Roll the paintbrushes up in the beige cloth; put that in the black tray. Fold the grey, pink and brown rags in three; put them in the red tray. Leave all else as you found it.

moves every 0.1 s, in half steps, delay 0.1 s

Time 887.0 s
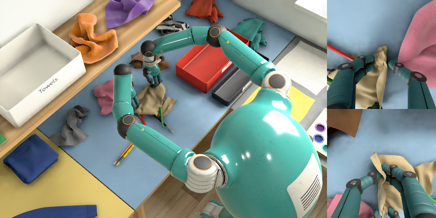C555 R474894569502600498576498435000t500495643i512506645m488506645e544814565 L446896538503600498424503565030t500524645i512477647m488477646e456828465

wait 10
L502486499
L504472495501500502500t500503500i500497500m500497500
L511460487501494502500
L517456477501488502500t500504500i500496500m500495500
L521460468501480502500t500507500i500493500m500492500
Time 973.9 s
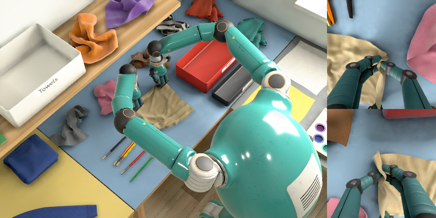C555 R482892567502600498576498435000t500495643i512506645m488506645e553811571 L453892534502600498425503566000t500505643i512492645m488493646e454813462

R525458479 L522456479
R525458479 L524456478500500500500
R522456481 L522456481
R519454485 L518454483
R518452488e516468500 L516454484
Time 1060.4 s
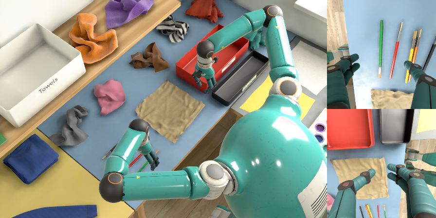C555 R531867542501600499576499435027t500478646i512521647m488521647e597797573 L465886463500600500422500563096t500559646i512445646m488445646e450803394

L499506498t500494500i500513498m500512498
L499506498t500493500i500512493m500512494
L500504500t500492500i500513487m500513488
L500504500t500491499i500512486m500513486
L500506500t500491495i500511491m500511490
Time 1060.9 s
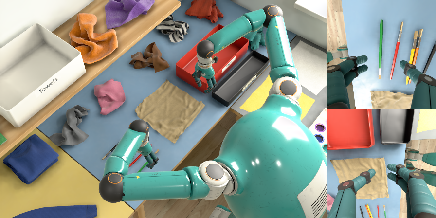C555 R531867542501600499576499435027t500478646i512521647m488521647e597797573 L465887463500600500422500563064t500548646i512467634m488466635e450803394

L502506499t500490491i500510496m500510495
L502504499t500490488i500510499m500509499
L500504500t500488488i500511500m500511500
L499506498t500490492i500505500m500505500
L499506498t500493496i500504500m500505500
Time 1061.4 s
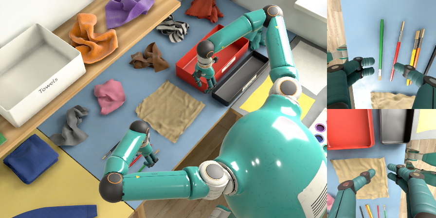C555 R531867542501600499576499435027t500478646i512521647m488521647e597797573 L465889462500600500422500563032t500530630i512481631m488480631e449804394

L500504500501498502500t500495499
L500504500t500495500
L500504500500500500500t500493501i500501500
L500506500t500494500
L500506500t500494500
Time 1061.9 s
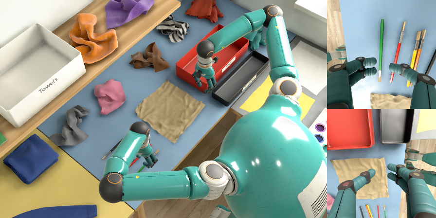C555 R531867542501600499576499435027t500478646i512521647m488521647e597797573 L465890462500600500422500562021t500522630i512483631m488483631e449805394

L500504500t500499499i500502499m500502499
L500504500t500498500i500501500m500500499
L500506500i500500501m500499500
Li500499500m500499500
L499504498
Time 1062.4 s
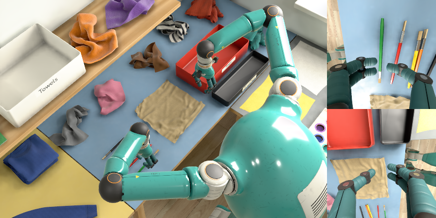C555 R531867542501600499576499435027t500478646i512521647m488521647e597797573 L465891462500600500422500562018t500518630i512483631m488483630e449805395

L499506498
hold
L500502500
hold
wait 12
L500508500
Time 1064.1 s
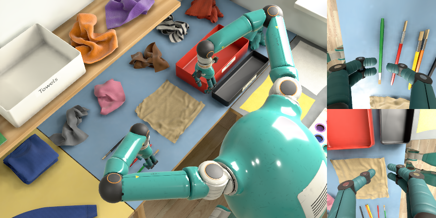C555 R531867542501600499576499435027t500478646i512521647m488521647e597797573 L465892462500600500422500562018t500518630i512483630m488483630e449806395

L500516500
L501524502
L501528502
L502526499
L502520499502500499500e499504507
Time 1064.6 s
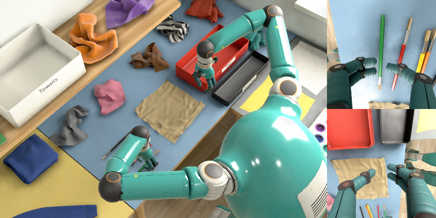C555 R531867542501600499576499435027t500478646i512521647m488521647e597797573 L465898462500600500422500562018t500518630i512483630m488483630e448808397

L500510500
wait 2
L500500500
hold
L500504500
L500506500
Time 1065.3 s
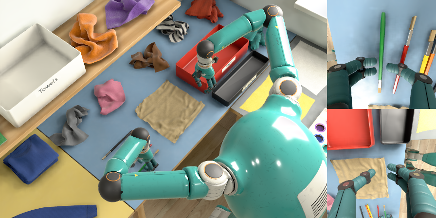C555 R531867542501600499576499435027t500478646i512521647m488521647e597797573 L465900462500600501422500562018t500518630i512483630m488483630e448808397

L500506500
L500506500
L500508500
L500508500
L500508500
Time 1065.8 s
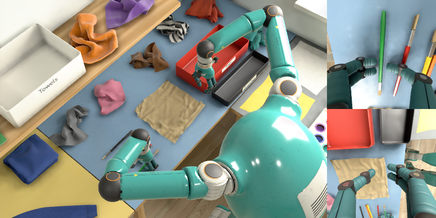C555 R531867542501600499576499435027t500478646i512521647m488521647e597797573 L465901462500600501422500562018t500518629i512483630m488483630e448809397

L500500500
hold
hold
hold
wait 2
Lt500496500i500504500m500504500
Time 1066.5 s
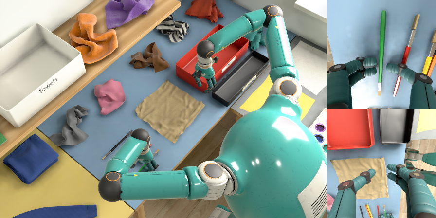C555 R531867542501600499576499435027t500478646i512521647m488521647e597797573 L465901462500600501422500562018t500518629i512483630m488483630e448809397

Lt500495500i500505500
Lm500505500
Lt500496500i500505500m500505500
Lt500497500i500505500m500505500
Lt500497500i500505500m500505500
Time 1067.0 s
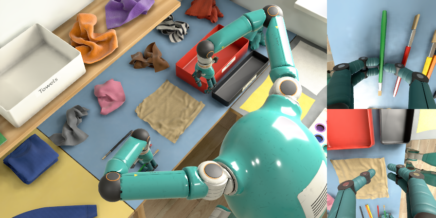C555 R531867542501600499576499435027t500478646i512521647m488521647e597797573 L465901462500600501422500562006t500512630i512489631m488489630e448809397

Lt500501500i500500499m500500499
L500502500t500499498i500501499m500501499
Lt500498497
Lt500497498i500502499m500502499
hold
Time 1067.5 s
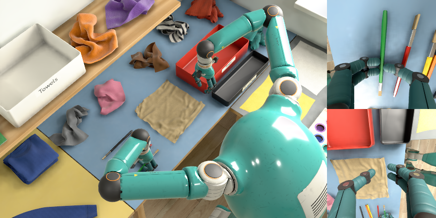C555 R531867542501600499576499435027t500478646i512521647m488521647e597797573 L465902462500600501422500562005t500512628i512490630m488490630e448809397

hold
L500502500
hold
hold
L500502500
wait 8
L500496500
L500490500
L500486500
L500486500t500499500i500502499m500502499
L500486500
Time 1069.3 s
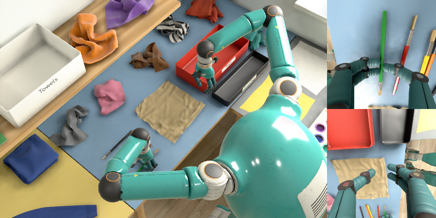C555 R531867542501600499576499435027t500478646i512521647m488521647e597797573 L465899462500600501422499562004t500512629i512490630m488490630e448808397

L500488500t500498500i500502499
L500492500
Lm500502500
Li500502500
hold
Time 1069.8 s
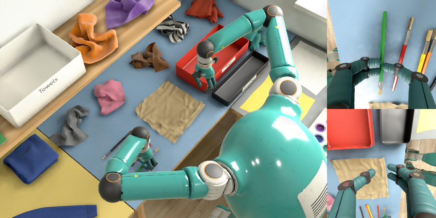C555 R531867542501600499576499435027t500478646i512521647m488521647e597797573 L465897462500600501422500562003t500512630i512491630m488491630e448808396

L501498502t500497498
L508490510i500502499m500502499
L515478519
L525472537
L532474551
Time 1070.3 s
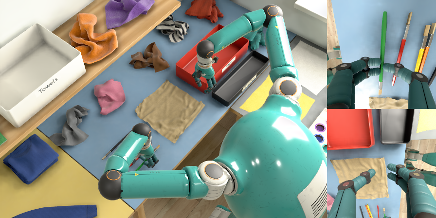C555 R531867542501600499576499435027t500478646i512521647m488521647e597797573 L468893467500600501422499562003t500512630i512491630m488491630e448806400

L536484562e500490575
L536492569e502498583
L537498571e505506584
L536498569499500498500e508504578
L536498569
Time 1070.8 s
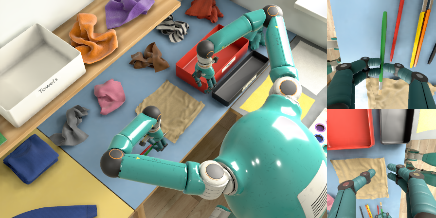C555 R531867542501600499576499435027t500478646i512521647m488521647e597797573 L478891485500600500422500562003t500512630i512491630m488491630e449806421

L537498571
L537496571
L536498569
L536498569
L537496571
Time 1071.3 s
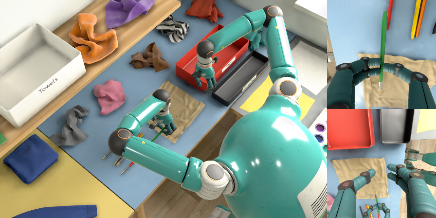C555 R531867542501600499576499435027t500478646i512521647m488521647e597798573 L488890504500600500422501562003t500512630i512491630m488491630e455808441

L537498571
L536498569e538506566
L538504566e543508566
L538512561e541514558
L533518548e535518547
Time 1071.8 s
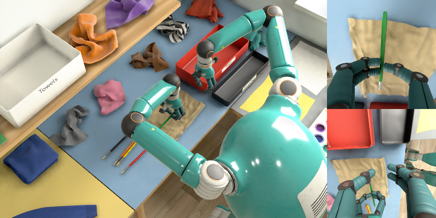C555 R531867542501600499576499435027t500478646i512521647m488521647e597797573 L498891522500600499422500563003t500512630i512491630m488491630e465811459

L526518531e524516532
L513508516e513506516
hold
L498498501
hold
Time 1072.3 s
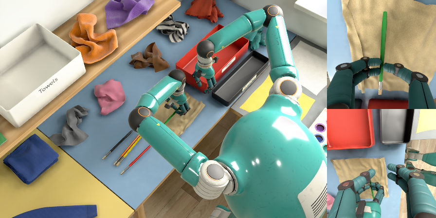C555 R531868542501600499576499435027t500478646i512521647m488521647e597797573 L501893526500600500422500562003t500512630i512491630m488491630e468813463

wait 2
L500502500
L500504500
L500508500
L500510500
L500512500
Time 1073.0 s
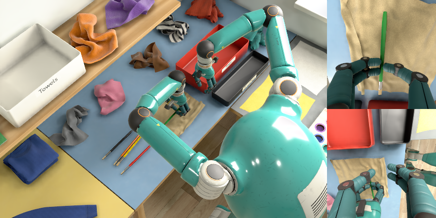C555 R531867542501600499576499435027t500478646i512521647m488521647e597797573 L501895527500600500422500562003t500512630i512491630m488491630e468814463

L500510500
L500510500
L501512502
L503512501
L502512499
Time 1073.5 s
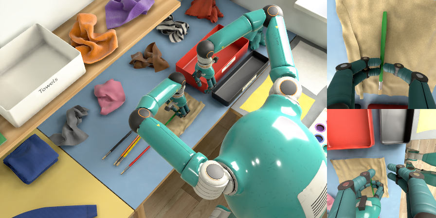C555 R531867542501600499576499435027t500478646i512521647m488521647e597797573 L501898527500600500422500562003t500512630i512491630m488491630e469816464

L500512500
L500512500
L500512500
L500512500
L500500500
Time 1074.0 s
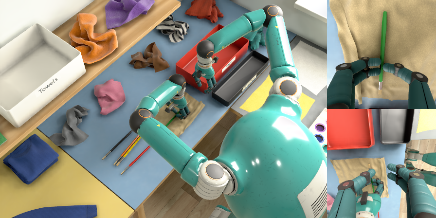C555 R531867542501600499576499435027t500478646i512521647m488521647e597797573 L501901527500600500422500563003t500511629i512491630m488491630e469818464

hold
hold
hold
hold
hold
Li500502500
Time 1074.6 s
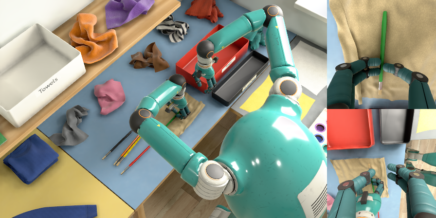C555 R531867542501600499576499435027t500478646i512521647m488521647e597797573 L501901527500600500422500562003t500511629i512491630m488491630e469817464

Lt500499499i500501500m500501500
Lt500501500i500499500m500499500
Lt500502500i500498500m500498500
Lt500504500i500496500m500496500
Lt500505500i500494500m500494500
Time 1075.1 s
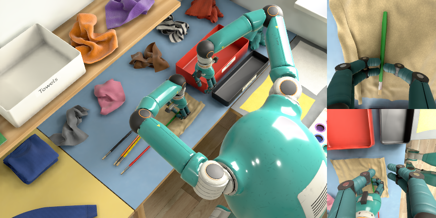C555 R531867542501600499576499435027t500478646i512521647m488521647e597797573 L501901527500600500422500562007t500513629i512489630m488489630e469817464

hold
hold
hold
hold
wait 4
L499488498
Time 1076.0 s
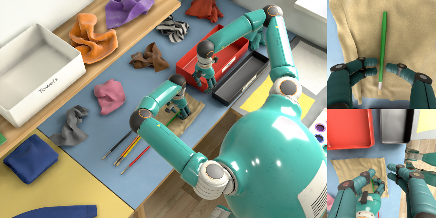C555 R531867542501600499576499435027t500478646i512521647m488521647e597797573 L501901527500600500422500562015t500517629i512484630m488484630e469817464

L498476496
L493466492
L489462483t500501500i500499500m500499500
L480462472
L478468464
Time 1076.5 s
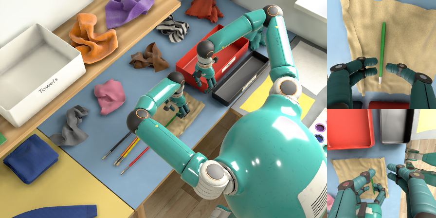C555 R531867542501600499576499435027t500478646i512521647m488521647e597797573 L499892523500600500422500562016t500518629i512484630m488484630e465812459

L481478469
L486484478
L492492490
hold
L500500500
